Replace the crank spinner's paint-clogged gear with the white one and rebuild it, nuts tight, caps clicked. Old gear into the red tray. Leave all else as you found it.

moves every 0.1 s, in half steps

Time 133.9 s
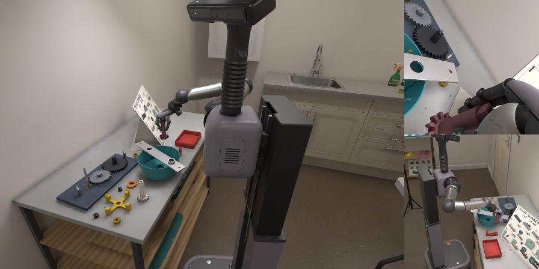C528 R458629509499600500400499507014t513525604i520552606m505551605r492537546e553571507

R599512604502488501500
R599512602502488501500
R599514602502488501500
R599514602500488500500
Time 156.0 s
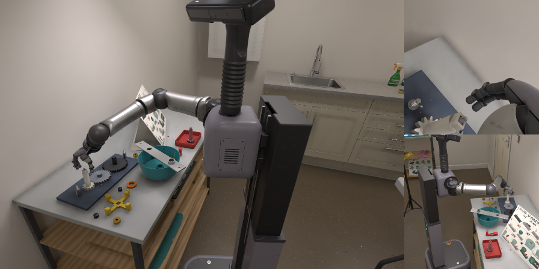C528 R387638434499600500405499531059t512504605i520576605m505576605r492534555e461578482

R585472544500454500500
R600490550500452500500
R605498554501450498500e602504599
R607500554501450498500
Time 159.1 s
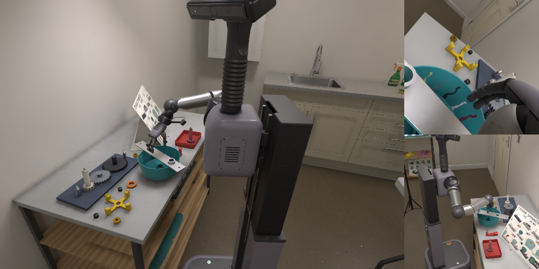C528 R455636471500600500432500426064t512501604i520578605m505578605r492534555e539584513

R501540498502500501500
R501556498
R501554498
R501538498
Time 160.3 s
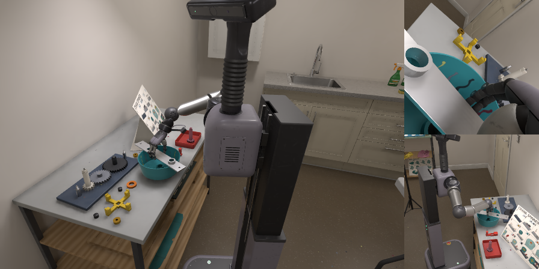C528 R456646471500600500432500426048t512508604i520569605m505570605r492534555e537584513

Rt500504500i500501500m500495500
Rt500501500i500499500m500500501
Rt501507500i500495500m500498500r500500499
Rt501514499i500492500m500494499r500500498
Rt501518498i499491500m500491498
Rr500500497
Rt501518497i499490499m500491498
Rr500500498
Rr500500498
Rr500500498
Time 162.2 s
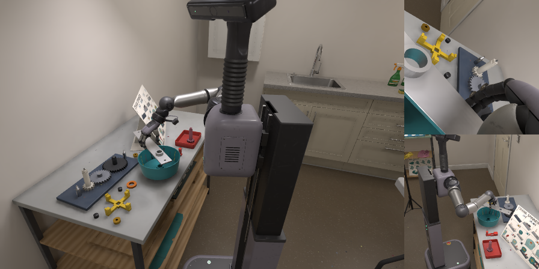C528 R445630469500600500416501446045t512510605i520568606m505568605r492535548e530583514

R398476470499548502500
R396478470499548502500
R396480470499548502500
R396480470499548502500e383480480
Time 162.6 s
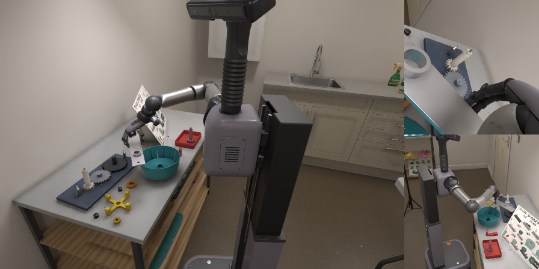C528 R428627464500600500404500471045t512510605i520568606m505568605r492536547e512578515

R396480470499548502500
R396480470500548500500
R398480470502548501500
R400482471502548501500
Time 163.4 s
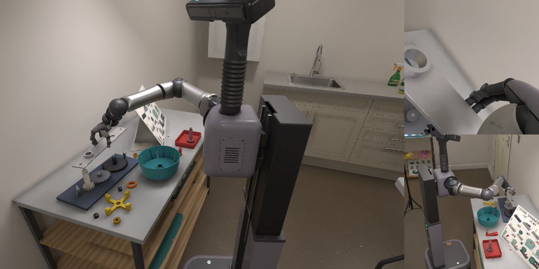C528 R397625456500600500403500524045t512510605i520568606m505568605r492536547e477573500

R476574491500528500500
R490574497
R499556498
R502532499
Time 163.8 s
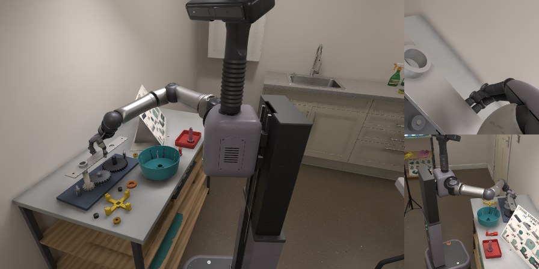C528 R393637455501600500407501536045t512510605i520568606m505568605r492536547e472577495

hold
hold
hold
hold
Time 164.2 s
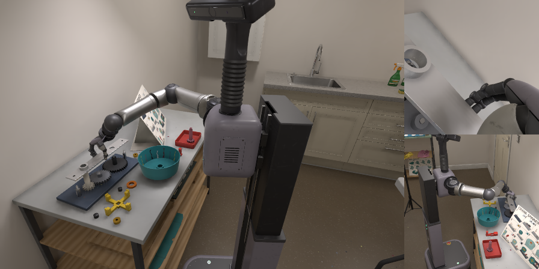C528 R393639455500600500407500536045t512510605i520568606m505568605r492536547e472578495

hold
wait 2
R504494499
hold
hold
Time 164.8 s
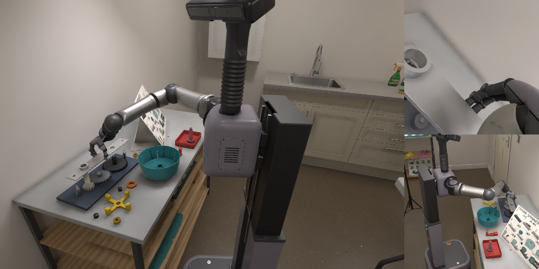C528 R394639455500600500407500536045t512510605i520568606m505568605r492536547e472578495

hold
hold
R501502496
R499508498499500502500
R499514498
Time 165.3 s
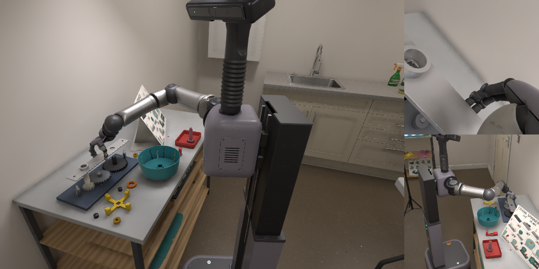C528 R394640455500600500407500536045t512510605i520568606m505568605r492536547e472578495

R499516498499502502500
R501518498
R501518496
R502512499
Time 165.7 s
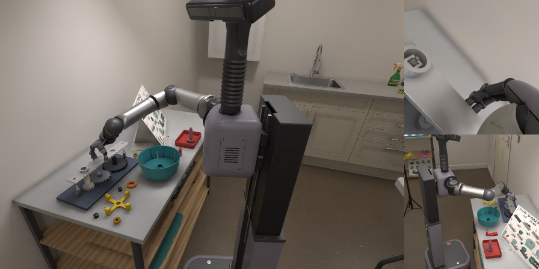C528 R393643455500600499407500537045t512510605i520568606m505568605r492536547e471579495

hold
hold
hold
hold
R502508499
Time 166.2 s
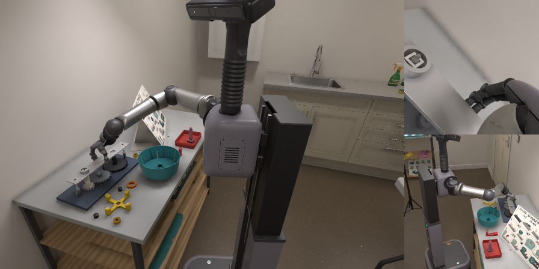C528 R393644455500600499407500537045t512510605i520568606m505568605r492536547e471580495

R502518499
R502528499499498502500
R501530498
R502528499
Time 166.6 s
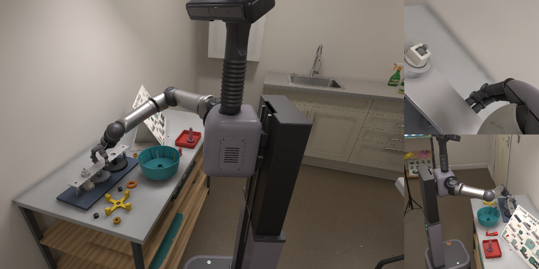C528 R393649455499600499407499536045t512510605i520568606m505568605r492536547e471581494

R502524499
R502514499
hold
hold
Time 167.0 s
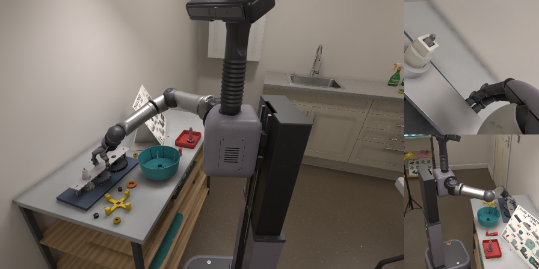C528 R393652455499600499407499536045t512510605i520568606m505568605r492536547e471583494

hold
R501504496
R501512496
R501516496e499516498
R502516499
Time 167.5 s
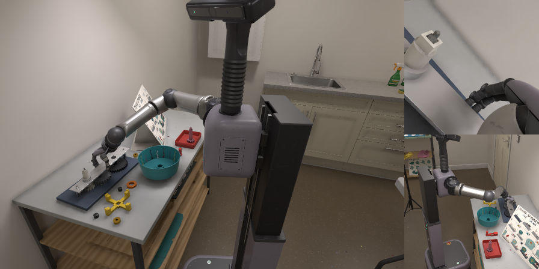C528 R393653455499600499407499536045t512510605i520568606m505568605r492536547e470584493

hold
R502502499500500500500
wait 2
R502498499t501514498i500493499m500493499
Rt500505500i500498500m500498500
Rt500499500i500501500m500501500
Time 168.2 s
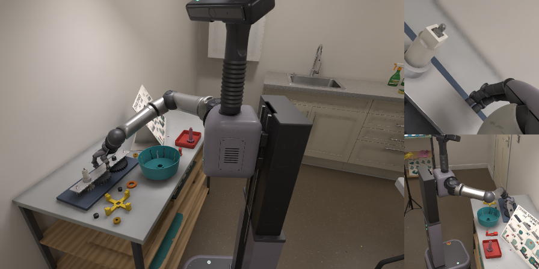C528 R393655455499600499407499536045t512510605i520568605m505568605r492536547e470585493

Rt500498500i500502500m500502500
Rt500497500i500503500m500503500
Rt500496500i500504500m500504500
Rt500493500i500507500m500507500r500499504
Rr500498505
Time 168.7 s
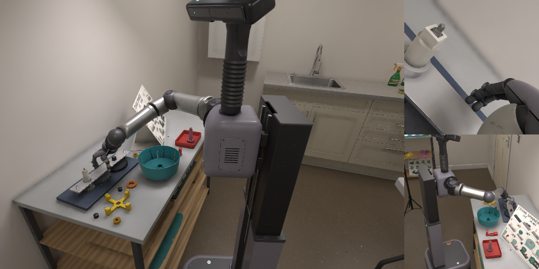C528 R393655455499600499407499536059t512503605i520575606m505575605r492535549e470585493

Rr500498505
Rr500499505
R501494498
R501468498500496500500
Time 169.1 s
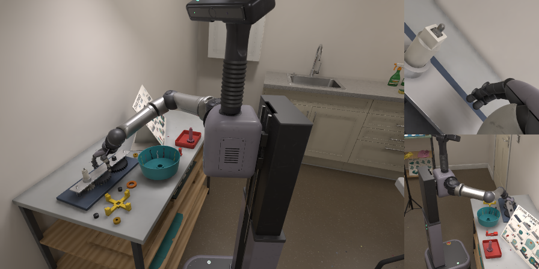C528 R393655455499600499407499536064t512501605i520577606m505577605r492533555e470585493

R501436498500490500500
R501402496500482500500r500500501
R504388493500474500500t500504500i500497500m500496500
R516406475500466500500t500511500i500490500m500489500
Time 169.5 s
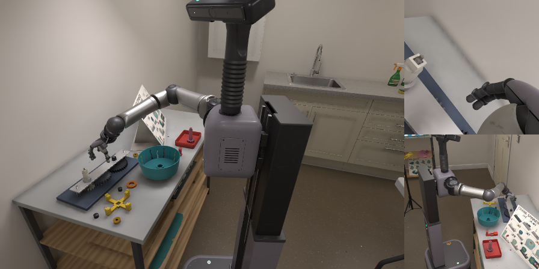C528 R393640454499600499403499526060t512503605i520575606m505575605r492533556e473579496

R528442454500462500500t500504500i499499500m500498500
R540484428500458500500i500499500m500498500e507500506
R549514412502454501500t500503500i500496500m500496500
R553532403502454501500i500497500m500495500
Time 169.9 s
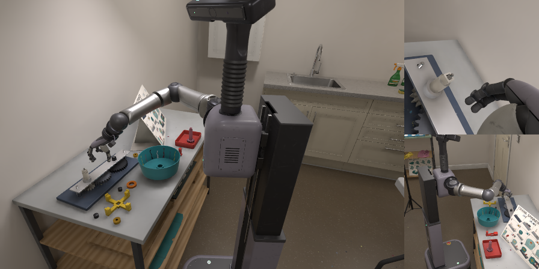C528 R400637443499600499400499502049t512508605i520570606m505569605r492533556e475577498

R556538400500452500500i500496500m500496500
R556538400501454498500t500501500i500500499
R557540398501452498500t500507499i500496499m500496499r500500499
R556540400500452500500t500502500i500498500m500499500r500501500
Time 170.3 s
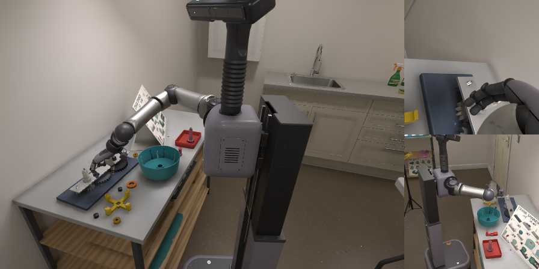C528 R409644427500600500403500475041t512513604i520567605m505565605r492534555e472579495

R556540400500452500500t500505499i500497500m500497499r500500499
R556538400500454500500t500498500i500500501m500502500r500500501e470522466
R556538400500454500500e469528462
R557540398500454500500i500501500
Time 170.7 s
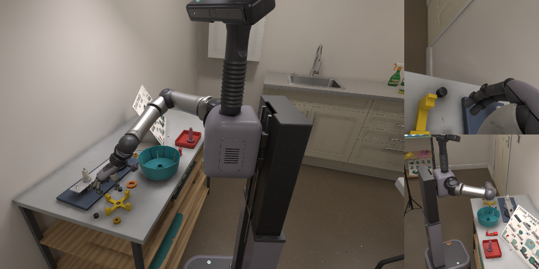C528 R417650413500600500411500454041t512513604i520566606m505566605r492534556e467582490

R556538400500454500500
R556538402500454500500
R552536409500458500500
R538526436500470500500
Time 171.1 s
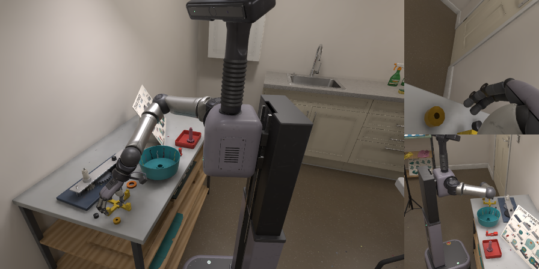C528 R426657396500600500428500430042t512512604i520567605m505567605r492534556e461586481

R521512464
R508502488500494500500
hold
hold
hold
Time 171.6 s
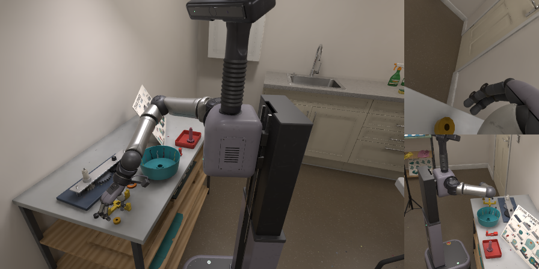C528 R428658393500600500431500427042t512512604i520567605m505567605r492534556e460586479

hold
hold
R501500498
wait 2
R502518499
R502536499
R502548499
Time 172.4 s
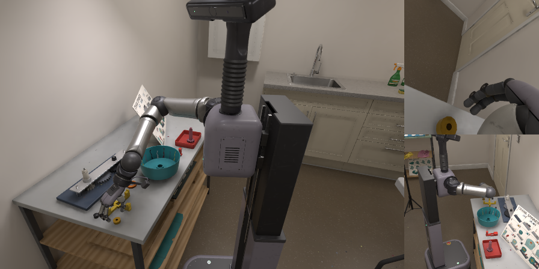C528 R428660393500600500431500427042t512512604i520567605m505567605r492534556e460588478

R502548499
R502534499
hold
hold
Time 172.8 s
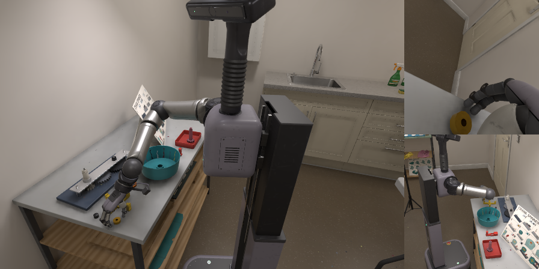C528 R428666393500600500431500427042t512512604i520567605m505567605r492534556e460592477

Rt500505500i500496500m500496500
Ri500495500
Rt500505500i500495500m500495500
Rt500504500i500495500m500496500
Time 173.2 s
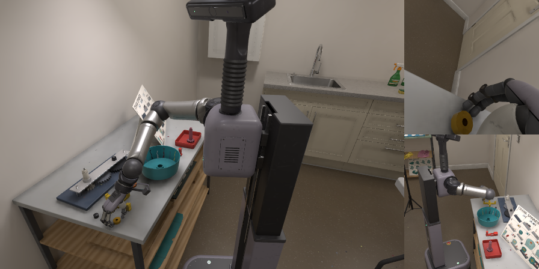C528 R428667393500600500431500427034t513516604i520562605m505563605r492534556e460592477

Rt500504500i500495500m500496500
Ri500495500m500496500
Rt500504500i500495500m500496500
Rt500504500i500495500m500496500
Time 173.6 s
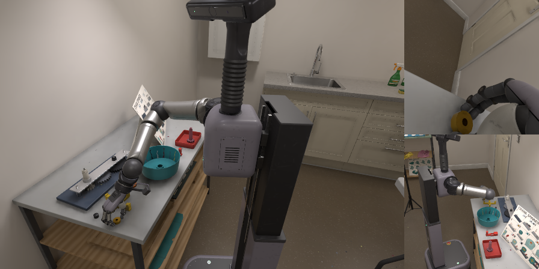C528 R428667393500600500431500427026t513520604i520557605m505559605r492534556e460592477

Rt500504500i500495500m500496500
Rt500499500i500499500m500496500
Rm500496501
Rt500504499i499497499m500499500r500500499
